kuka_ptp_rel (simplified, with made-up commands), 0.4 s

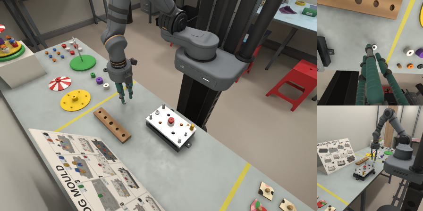R joints 78 -73 34 125 -6 25 -62, 397 -177 61, 0 0 -100, 77 -64 -1, 36. Torso joints 766. Base. Camera 694 293 657, -48 -41 -78, -67 74 3

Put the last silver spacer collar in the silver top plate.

PTP_REL {A1 1.31, A2 1.43, A3 5.38, A4 -2.20, A5 0.85, A6 -3.87, A7 -1.02}
